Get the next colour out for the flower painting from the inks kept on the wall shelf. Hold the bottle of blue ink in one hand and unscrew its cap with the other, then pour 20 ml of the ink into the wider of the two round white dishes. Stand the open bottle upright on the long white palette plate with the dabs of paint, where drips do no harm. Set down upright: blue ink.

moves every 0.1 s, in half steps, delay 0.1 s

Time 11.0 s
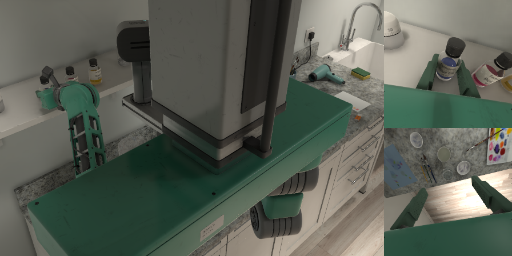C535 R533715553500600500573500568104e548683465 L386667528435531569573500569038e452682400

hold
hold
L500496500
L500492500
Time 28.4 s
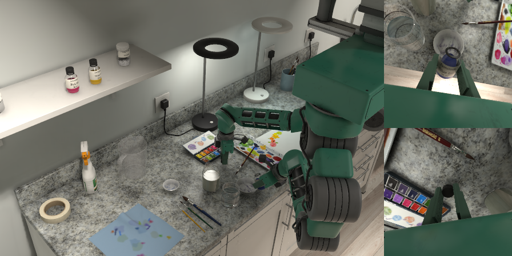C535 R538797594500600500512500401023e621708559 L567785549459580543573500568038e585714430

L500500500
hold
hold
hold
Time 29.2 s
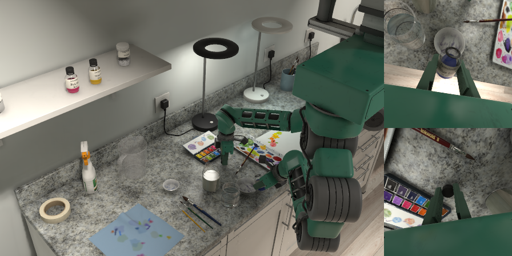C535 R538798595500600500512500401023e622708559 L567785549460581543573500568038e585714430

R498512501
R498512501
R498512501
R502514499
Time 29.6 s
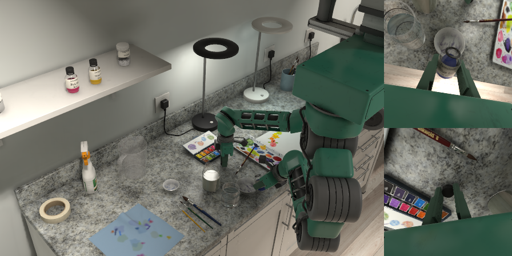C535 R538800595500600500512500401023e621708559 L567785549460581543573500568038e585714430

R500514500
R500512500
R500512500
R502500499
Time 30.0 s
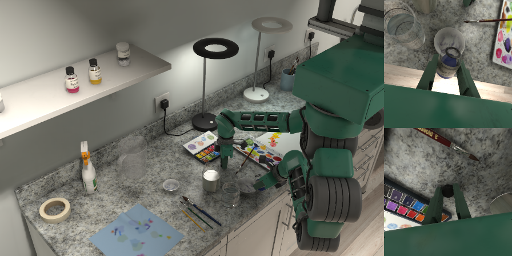C535 R538802595500600500512500401023e620708560 L567785549460581543573500568038e585714430

hold
hold
hold
hold
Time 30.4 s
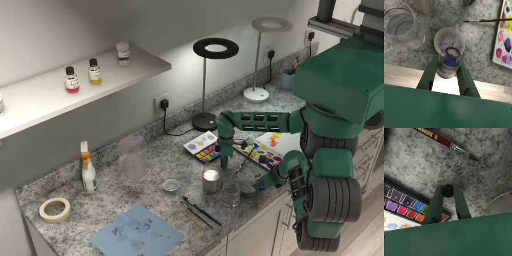C535 R538802595500600500512500401023e620708560 L567785549460581543573500568038e585714430

hold
R499500498500500500510 L500502500497500497500
L500506500493500495500
Re500498500 L498512501488500489500e510518518
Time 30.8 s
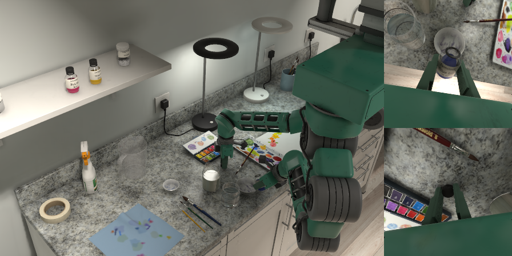C535 R538802594500600500512500401023e620708560 L568785549461582542573500568038e585714430

Re500496500 L498518501481500484500e513526528
Re500496500 L497522503476500478500e515528540
L500524503474500475500
R498492501 L500524500472500473500
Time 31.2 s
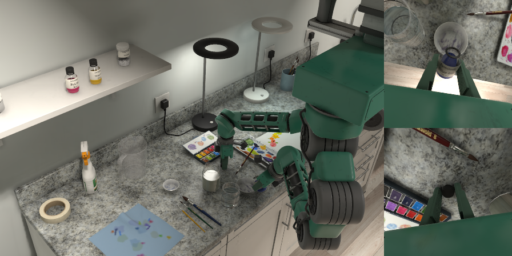C535 R538802594500600500512500401033e620708560 L567789549470590532573500568038e588719437

R501482502 L503518497472498473500
R501466502 L505514496471500475500
R506454500 L506510495474500475500
R514440507500502500500 L506506495476500478500
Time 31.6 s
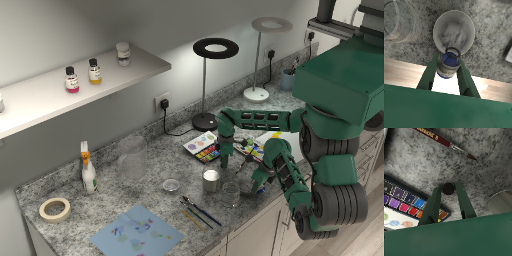C535 R538798594500600500512500401033e622708559 L568793549486598514573500568038e588720448

R529434512 L505504493478500480500
R549436521499506498500e550514492 L506502495480500483500
R567440530499508498500 L505502496483500486500
R586448534499510498500 L505500496486500486500
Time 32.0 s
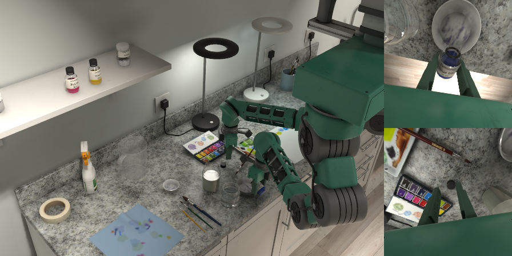C535 R544786597499600500509500400033e631710557 L569794548500600500573500568038e587719456

R600454541500510500500 L503500497487500488500
R608458545500512500500 L503498497488500489500
R610460546500512497500 L503498497489500491500
R610460546500512497500 L500498497491500492500
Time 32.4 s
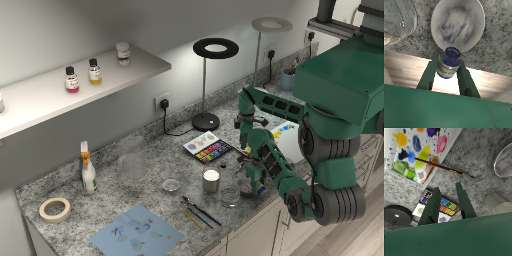C535 R563777605499600500502500400033e645713555 L569794547508599492573500568038e586718462

R610460546500512497500 L500498497492500494500
R610460546499512498500 L502496499493500495500
R610460546499512498500 L502498499493500495500
R611458548499512498500 L500496500493500495500
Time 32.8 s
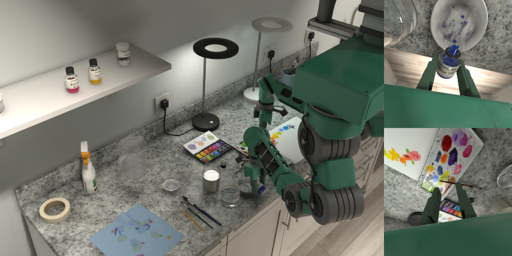C535 R583769614499600500495500400033e656712552 L570793547512598487573500568038e585718465

R611460548502512499500 L500496500493500495500
R610460546502512499500 L502496499495500494500
R610460546499512498500 L502498499495500494500
R608460545499512498500 L502498499494500492500
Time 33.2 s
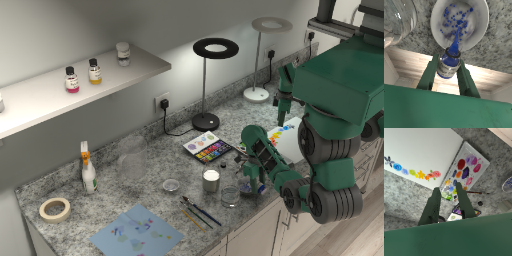C535 R604761622499600500487500401033e664710549 L570793547516597483573500569038e584717467

R603462544499512498500 L500496500492500494500
R589468537500510497500 L500496500492500494500
R573472530500508497500 L500496500493500495500
R552480522 L500496500493500495500
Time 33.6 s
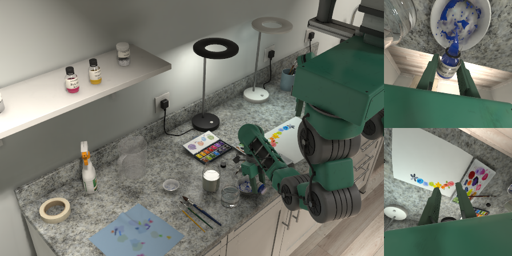C535 R622754630499600500480499402033e666708548 L570792547520596478573500569038e583716471

R533488514500504500500 L502496499493500495500
R516496507 L500498500495500494500
L500498500495500494500
hold
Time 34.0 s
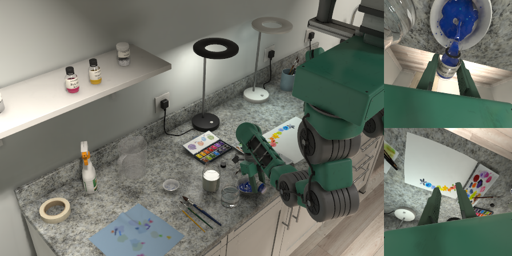C535 R628752633499600500477499403033e667707549 L570792547523594475573500569038e582716473

L500498500
R500500500 L500500497499500498500
hold
L500500500
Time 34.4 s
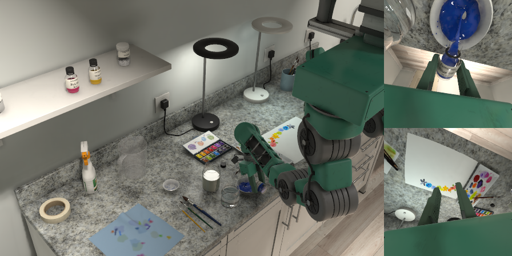C535 R628752633500600500477499403033e667707549 L570792546525593473573500569038e581715474

hold
hold
hold
hold
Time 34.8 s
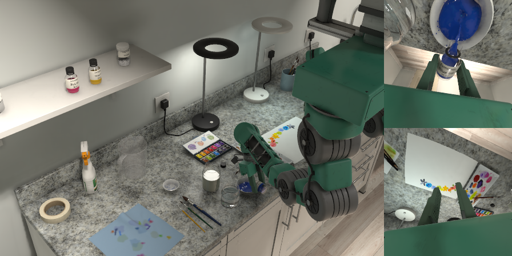C535 R628752633500600500477500403033e667707549 L570792546525593473573500569038e581715474

hold
hold
hold
hold
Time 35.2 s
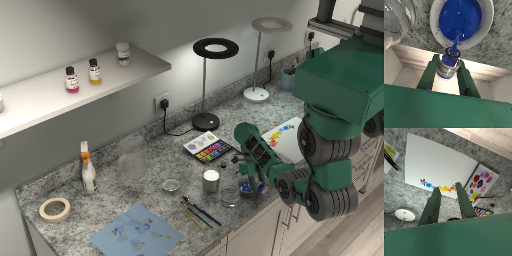C535 R628752633500600500477500403033e667707549 L570792546525593473573500569038e581715474

hold
L498500501503500503500
L498500501506500508500
Re498510501 L498502501513500512500e506502485
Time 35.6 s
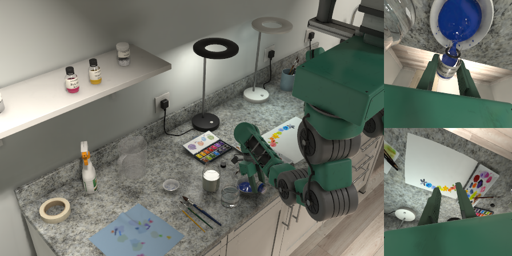C535 R628752633500600500477500403033e667707549 L570792547524594474573500568038e582716473

L498504501518500519500
L497504503525500523500
L495504504530500527500
L494504505530500527500
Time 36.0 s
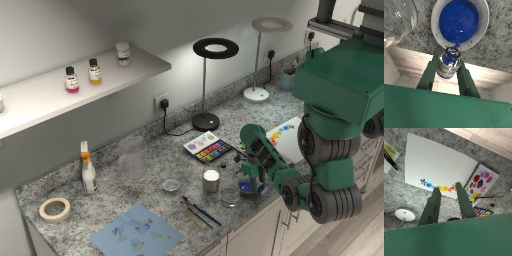C535 R629752633500600500477499403033e667708549 L570792547512598487573501568038e585717463

L494502508530500527500
L492498509529500528500
L492494509530500530500
L492490509530500530500
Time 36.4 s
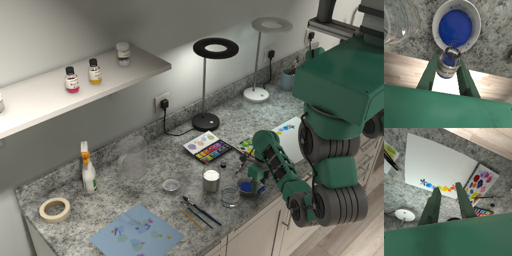C535 R628752633500600499477499403033e667708549 L568792548494600506573500569038e588719450

L492486509532500528500
L492484512532500528500
L493484519532500528500
L500486534532500528500
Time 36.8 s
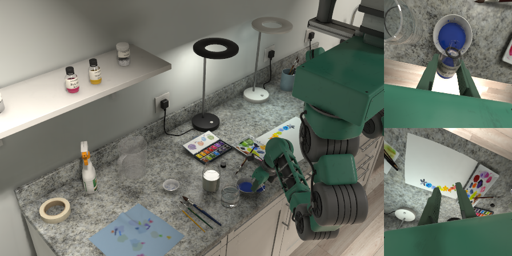C535 R628752633500600499477499403033e667708549 L567790550475593526573500569038e588719439

L513486552530500527500
L526488575529500528500
L537488594529500528500
L542490606528500527500
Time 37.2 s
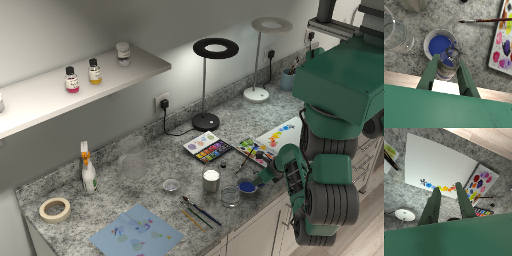C535 R628752633500600500477500403033e667708549 L569787561459580543573501569038e586722443

L543490607528500524500
L545488609528502524500
L545488609529502525500
L545486609528502527500
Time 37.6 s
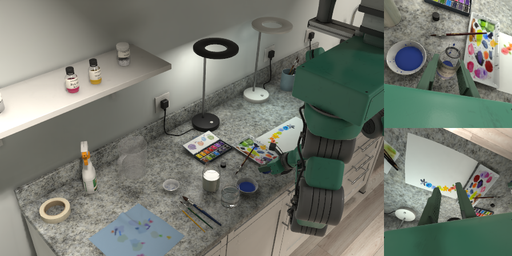C535 R628752633500600500477500403033e667708549 L577785582447563556573500569038e588726459

L543488607526500525500
L537494597525500523500
L529504581524500522500
L518514553520500517500
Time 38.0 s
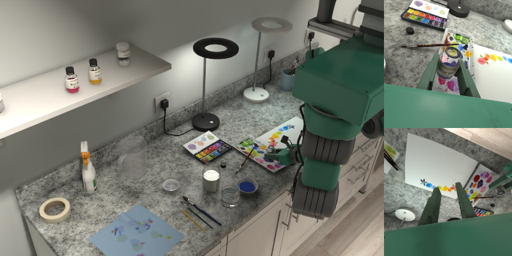C535 R629752633500600500477500403033e667708549 L585784602438543566573500569038e595727478

L509520532515500511500
L502520514509500508500
L498518507
L498510501503500503500
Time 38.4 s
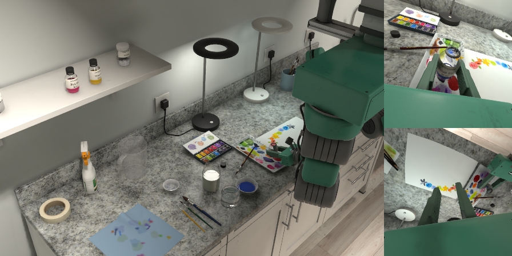C535 R628752633500600500477500403033e667708549 L587787608435531569573500569038e598727484

hold
hold
hold
hold
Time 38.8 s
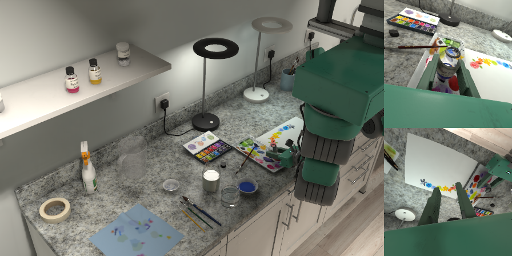C535 R628752633500600500477500403033e667708549 L587788608435530569573500569038e598727485

hold
L500504500
L500508500
L500512500
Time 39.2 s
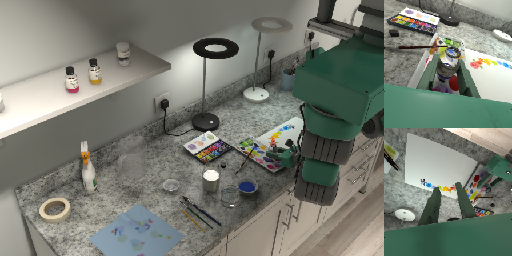C535 R628752633500600500477500403033e667708549 L587788608434530569573500569038e598727485

L500512500
L500514500
L500512500
L500512500
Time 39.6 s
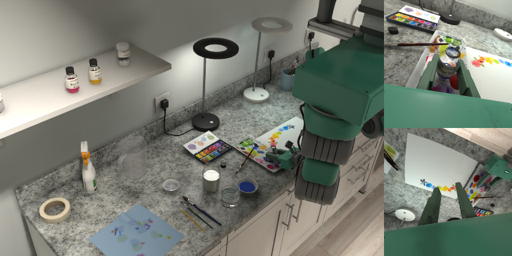C535 R628752633500600500477500403033e667708549 L587791608434530569573500569038e599727486

L500512500
L500514500
L500514500e503490510
L499500498e499502496
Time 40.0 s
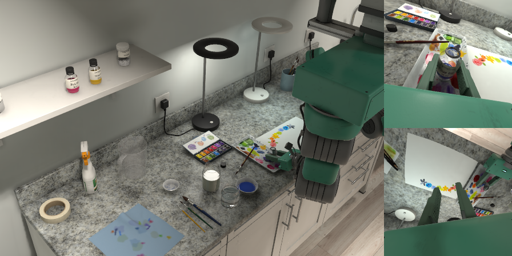C535 R628752633500600500477500403033e667708549 L587792608434530569573500569038e600726488

Le496504493
hold
hold
hold
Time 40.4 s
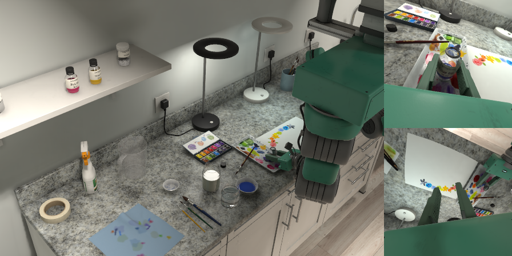C535 R628752633500600500477500403033e667708549 L587792608435531569573500569038e599727487

hold
L500500500500500500524
hold
hold
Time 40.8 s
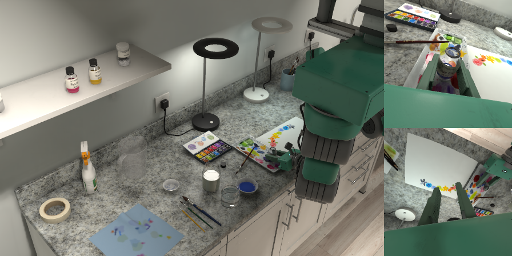C535 R628752633500600500477500403033e667708549 L587792608435531569573500569038e599726487

hold
hold
hold
hold
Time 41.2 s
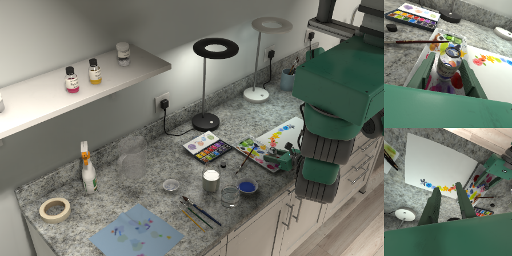C535 R628752633500600500477500403033e667708549 L587792608435531569573500569063e599726487

hold
L503498497
L506496492
L514494483
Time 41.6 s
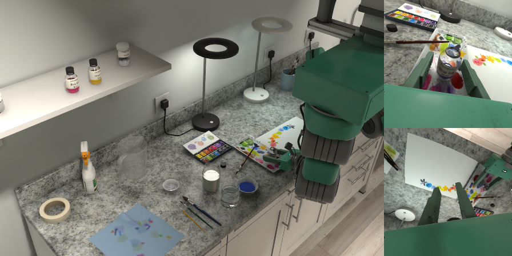C535 R628752633500600500477500403033e667708549 L587792608435531569573500569062e599727486

L524490472
L536482462
L544474455
L545464451
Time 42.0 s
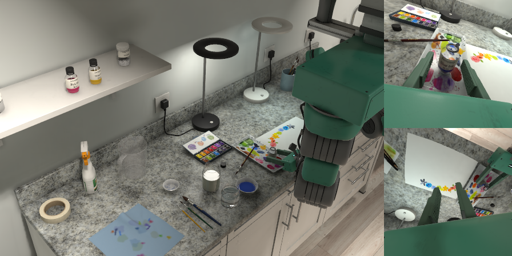C535 R628752633500600500477499403033e667708549 L592789602435531569573500569062e599728480

L545454451
L544444453
L539444459
L530450467
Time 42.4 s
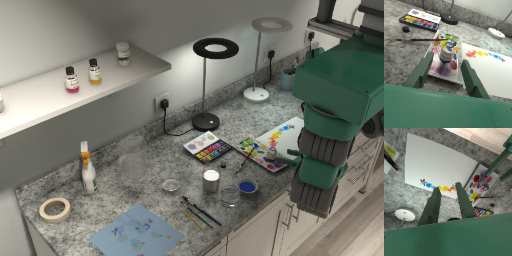C535 R628752633500600499477499403033e667708549 L601780593435531569573500569062e597728472

L519462479
L511476488
hold
L502498499
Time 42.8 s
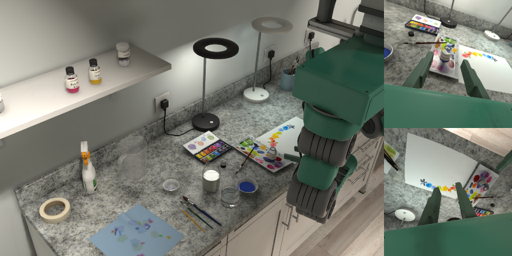C535 R628752633499600500477499403033e667708549 L605774589435531569573500569062e596728469

hold
hold
L500500500
hold
